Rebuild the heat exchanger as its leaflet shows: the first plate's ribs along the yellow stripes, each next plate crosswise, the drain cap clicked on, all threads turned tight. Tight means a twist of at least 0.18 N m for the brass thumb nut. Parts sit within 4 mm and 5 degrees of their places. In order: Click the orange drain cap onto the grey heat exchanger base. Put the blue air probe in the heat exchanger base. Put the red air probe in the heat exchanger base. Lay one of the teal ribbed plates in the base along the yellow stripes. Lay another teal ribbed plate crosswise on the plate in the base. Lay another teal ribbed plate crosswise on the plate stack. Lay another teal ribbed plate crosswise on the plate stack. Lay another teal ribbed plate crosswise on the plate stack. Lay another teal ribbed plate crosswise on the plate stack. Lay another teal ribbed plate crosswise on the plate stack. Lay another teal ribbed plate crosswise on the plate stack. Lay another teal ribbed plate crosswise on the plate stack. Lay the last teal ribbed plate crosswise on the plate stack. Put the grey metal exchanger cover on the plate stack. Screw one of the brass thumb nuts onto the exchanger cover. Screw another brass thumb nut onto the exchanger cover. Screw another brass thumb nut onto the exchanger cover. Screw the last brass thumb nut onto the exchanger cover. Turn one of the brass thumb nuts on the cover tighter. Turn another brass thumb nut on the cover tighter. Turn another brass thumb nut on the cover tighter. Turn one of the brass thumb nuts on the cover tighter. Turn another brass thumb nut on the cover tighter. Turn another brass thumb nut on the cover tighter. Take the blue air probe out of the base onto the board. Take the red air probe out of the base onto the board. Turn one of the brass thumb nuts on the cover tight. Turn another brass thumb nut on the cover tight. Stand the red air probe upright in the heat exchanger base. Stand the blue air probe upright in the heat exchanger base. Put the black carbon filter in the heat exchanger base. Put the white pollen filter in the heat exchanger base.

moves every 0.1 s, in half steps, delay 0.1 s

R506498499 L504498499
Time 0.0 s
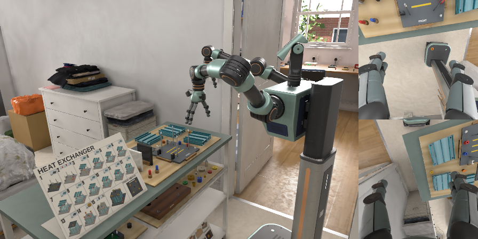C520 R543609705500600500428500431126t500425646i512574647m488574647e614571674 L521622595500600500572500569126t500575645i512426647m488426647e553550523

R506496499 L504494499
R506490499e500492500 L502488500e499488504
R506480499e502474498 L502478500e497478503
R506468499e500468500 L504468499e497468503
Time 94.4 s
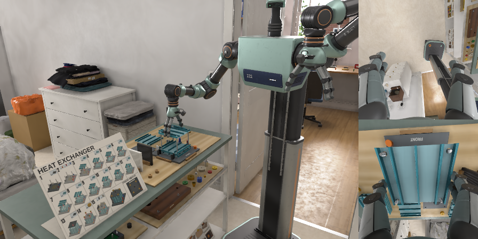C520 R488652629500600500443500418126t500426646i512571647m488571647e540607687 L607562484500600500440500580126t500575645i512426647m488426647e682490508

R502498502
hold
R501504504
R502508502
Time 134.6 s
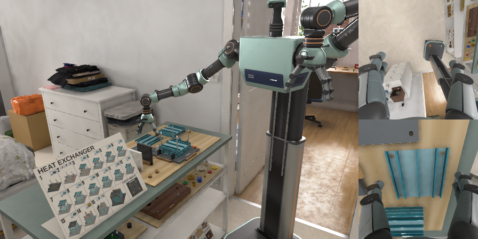C520 R444678677500600500418500557126t500419642i512580643m488580643e520595678 L606562483500600500441500581126t500575645i512426647m488426647e681490506

R505528505
R503530503
R502524500
R502514500
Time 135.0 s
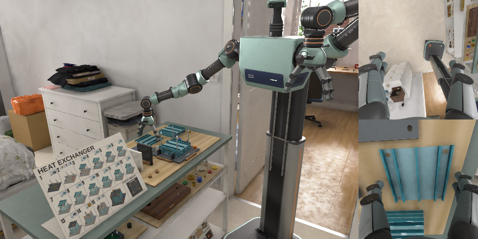C520 R444683678500600500418500557126t500419642i512580643m488580643e518595675 L606562483500600500441500581126t500575645i512426647m488426647e681490506

hold
hold
hold
hold
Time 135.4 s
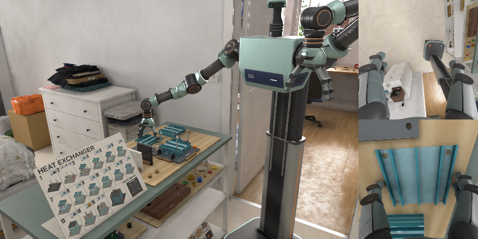C520 R444685678500600500418500557126t500419642i512580643m488580643e517594673 L606562483500600500441500581126t500575645i512426647m488426647e682490506

hold
R504496501
hold
hold
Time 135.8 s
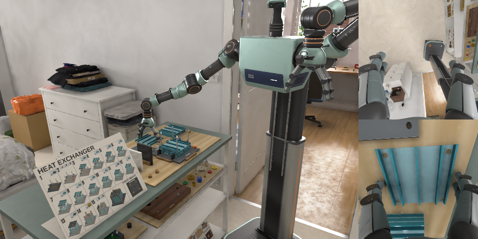C520 R444685678500600500418500557126t500419642i512580643m488580643e517595673 L606562483500600500441500581126t500575645i512426647m488426647e681490506

hold
hold
R502488502e497488495 L504488501e496486501
R502472500e497472495 L504474501e496470501
R502462500e497462495 L504464501e496462499
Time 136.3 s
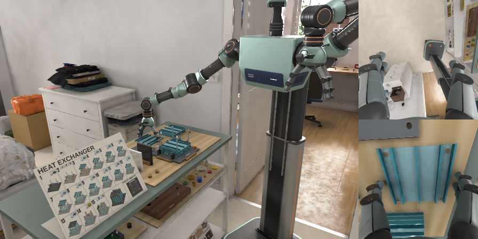C520 R444683678500600500418500557126t500419642i512580643m488580643e517594673 L606560483500600500441500581126t500575645i512426647m488426647e681489506

R504464501e497464495 L504466501e496464499
R504476501e499476496 L504478501e496474499
Re498492498
hold
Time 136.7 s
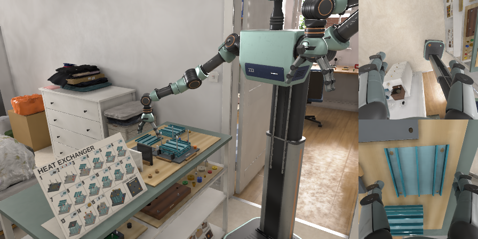C520 R445677679500600500418500557126t500419642i512580643m488580643e517587673 L606555483500600500441500581126t500575645i512426647m488426647e681483506

hold
hold
hold
R502514500t500504503i500494503m500495503
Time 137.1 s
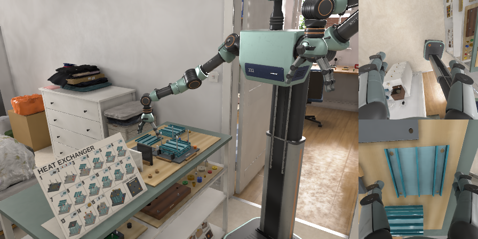C520 R444677678500600500418500557126t500419642i512580643m488580643e517587673 L606555483500600500441500581126t500575645i512426647m488426647e682483506

R502530500
R503528497t500505503m500495503e451458442
R505512495t500504502i500496502m500495502e460464458
R505500497502498500500t500504501i500496501m500495501e483482482
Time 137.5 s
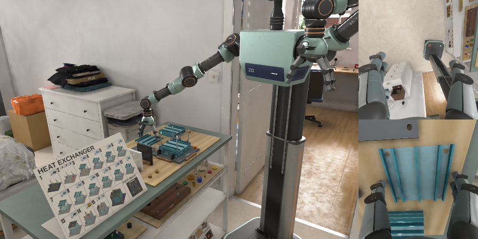C520 R444682678500600499418500557126t500424645i512575646m488575646e511582665 L606555483500600500441500581126t500575645i512426647m488426647e682483506

Ri500494500m500495500e495496495
R505498503500500500500t500503500i500495500m500495500
Rt500499500i500500501m500499500e500502500
Rt500505502i500498502m500497502
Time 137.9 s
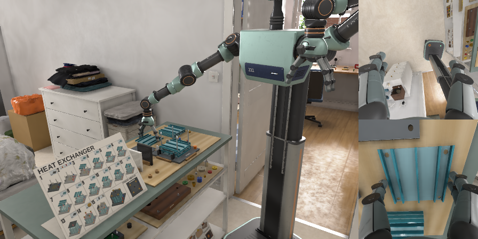C520 R444683678500600500417500556126t500426645i512570646m488570646e509580663 L606555483500600500441500581126t500575645i512426647m488426647e682483505

Ri500497502
Rt500506502i500494501m500494502
Rt500502500i500498500m500498500
Rt500499500i500501500m500501500
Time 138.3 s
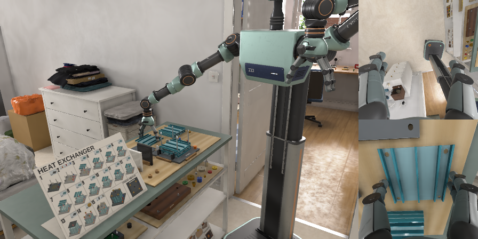C520 R444683678500600500418500557126t500427646i512570647m488570647e509579663 L606555483500600500441500581126t500575645i512426647m488426647e682483506

Rt500497500i500503500m500503500
Rt500496499i500504499m500504500
Rt500496498i500505498m500504499
Rt500495497i500506497m500507497
Ri500505497
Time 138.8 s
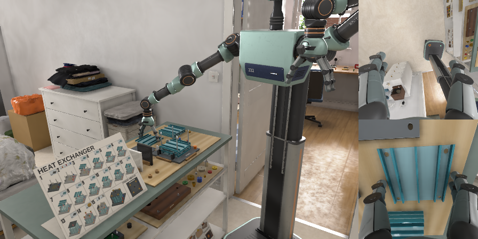C520 R445683678500600500418500557126t500423645i512574646m488574647e509579663 L606555483500600500441500581126t500575645i512426647m488426647e682483506

Rm500504497
Ri500502499
hold
hold
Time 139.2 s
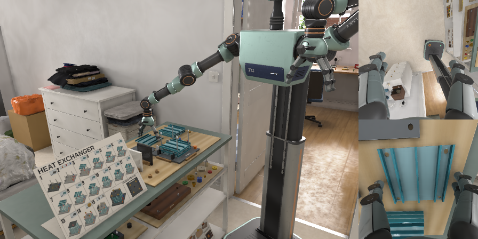C520 R445683678500600500418500557126t500419642i512579643m488579643e509579663 L606555483500600500441500581126t500575645i512426647m488426647e682483506

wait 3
R504502501e500506500 L504504501e495502503
R504510501e500514500 L504510501e495508503
R502510500e500514500 L504510501e495508503
L502504500
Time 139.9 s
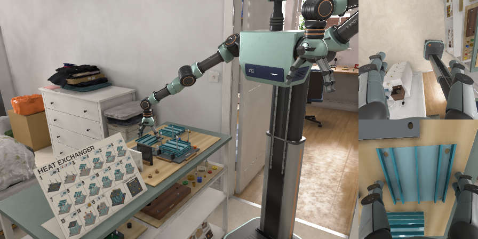C520 R445684678500600500418500557126t500419642i512580643m488580643e509581663 L606556483500600500441500581126t500575645i512426647m488426647e682484506

hold
hold
hold
Rt500509503i500495503m500497502
hold
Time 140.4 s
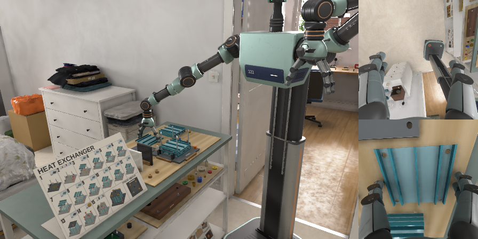C520 R444685678500600500418500557126t500419642i512580643m488580643e509582663 L606557483500600500441500581126t500575645i512426647m488426647e681485506

Rt500506502i500495502m500497502
Rt500496498i500494501m500496502
Rm500496502
Ri500493501m500496502
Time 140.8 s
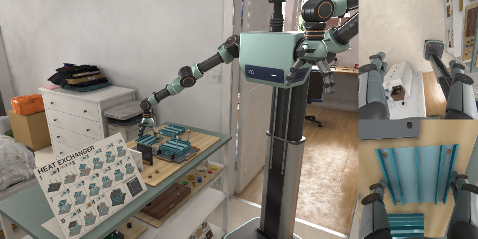C520 R444685678500600500418500557126t500423644i512573646m488576645e509582663 L606557483500600500441500581126t500575645i512426647m488426647e681485506

Ri500493501m500496501
Rt500499500i500494501m500494501
Ri500494500
R506498499i500499500m500495500
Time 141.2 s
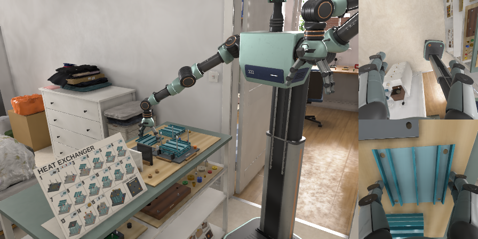C520 R444685678500600500418500557126t500420642i512568646m488571647e509582663 L606557483500600500441500581126t500575645i512426647m488426647e681485506

Rm500495500
Rm500495500
Rm500494500
Rm500494500
Rt500509504i500496501m500497501
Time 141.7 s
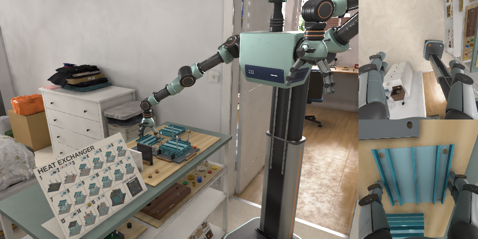C520 R444685678500600500418500557126t500419642i512568646m488567646e508581663 L606557483500600500441500581126t500575645i512426647m488426647e681485506

Rt500516506i500491502m500494502
Rt500522507i500486503m500488503
Rt500521507i500484504m500483504
R499494504i500483503e513518513
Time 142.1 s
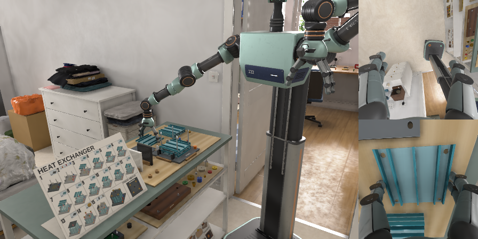C520 R445685678500600500418500557126t500423644i512568646m488568646e508581663 L606557483500600500441500581126t500575645i512426647m488426647e681485506

R499488504t500519506e537542537
R504482501i500484503e543544544 L503498503
R506478499
R504466501
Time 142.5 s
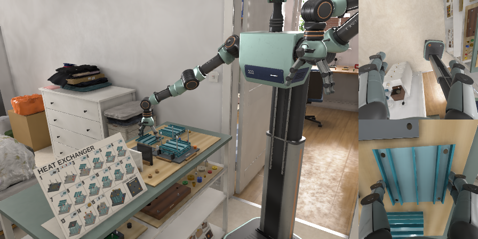C520 R444683678500600500417500556126t500423644i512567647m488567646e515588669 L606557483500600500441500581126t500575645i512426647m488426647e682485506

R502450498
R504442493
R506444483
R509452461
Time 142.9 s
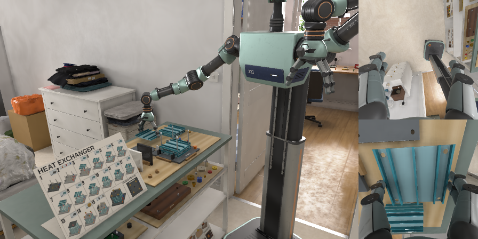C520 R445674678500600500418500557126t500423644i512567647m488567647e520590678 L606557483500600500441500581126t500575645i512426647m488426647e681485506

R513462431
R516470418
R514476425
R509484451
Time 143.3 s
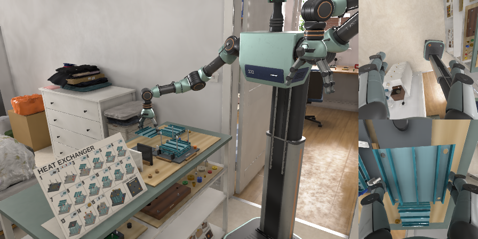C520 R447666665500600500418500557126t500423644i512567647m488567647e524592680 L606557484500600500441500581126t500575645i512426647m488426647e681485506

R504494480
hold
hold
hold
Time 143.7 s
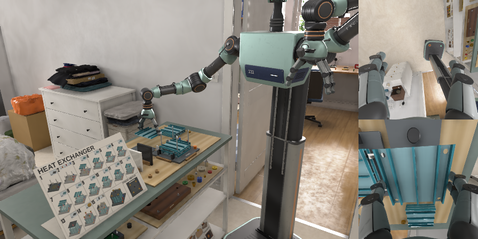C520 R448664658500600500418500557126t500423644i512567647m488567647e524594678 L606557483500600500441500581126t500575645i512426647m488426647e682485506

hold
R502496500 B499500498
B493499488
Rt500518506m500483503 B482497471
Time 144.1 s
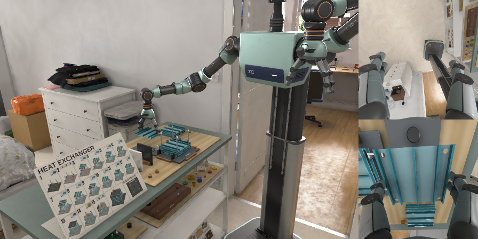C520 R448664659500600500418500557126t500423644i512567647m488567647e524594678 L606557483500600500441500581126t500575645i512426647m488426647e681485506

B470496455
B462495444
B460495440
B462495442
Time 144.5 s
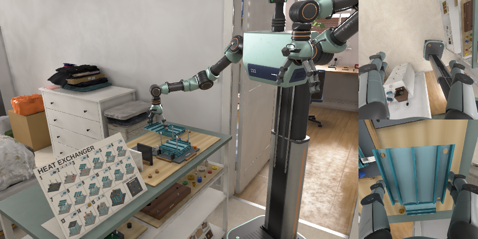C520 R463664687500600501425500566126t500422644i512566647m488566647e542593699 L598557494500600500451500587126t500575645i512426647m488426647e678486507

B470496454
B481497470
hold
hold
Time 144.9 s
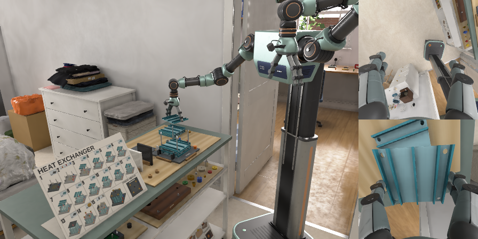C520 R487664721499600499435500576126t500422644i512566647m488566647e565594718 L594556511500600499464501593126t500575645i512426647m488426647e671484511

hold
hold
hold
hold
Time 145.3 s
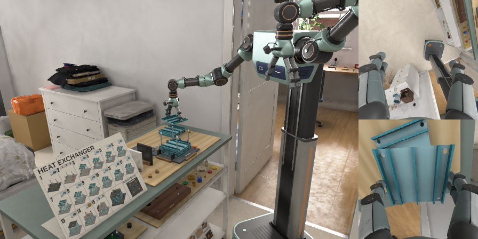C520 R485664718500600500435500576126t500422644i512566647m488566647e565594718 L591557507501600500464500593126t500575645i512426647m488426647e670484510

hold
hold
hold
hold
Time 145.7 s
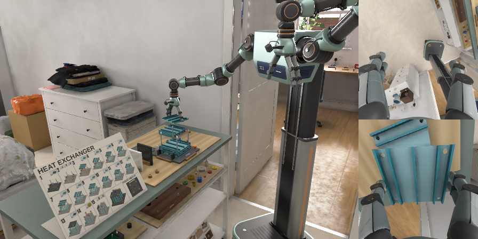C520 R487664720500600500435500576126t500422644i512566647m488566647e565594718 L593556509500600500464500593126t500575645i512426647m488426647e671485510

R501464486
R505428468500498500500
R508424434500494500500
R508438399500492500500t500518505i500484503
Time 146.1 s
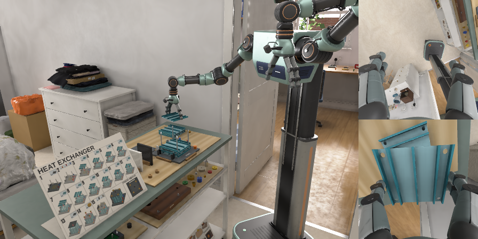C520 R486657716500600500435500576126t500422644i512566647m488566647e566593720 L592557509500600500464500593126t500575645i512426647m488426647e671485510

R504456378500490500500
R502470369500490500500
R501480367500490500500
R503482367500488500500
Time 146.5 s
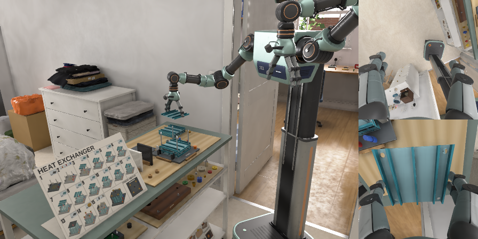C520 R487647692500600501430499571126t500422644i512566647m488566647e564599709 L592557509500600500464500593126t500575645i512426647m488426647e671485510

R506482372498488498500
R508482373498490498500
R507484375500490500500
R506484370500488500500
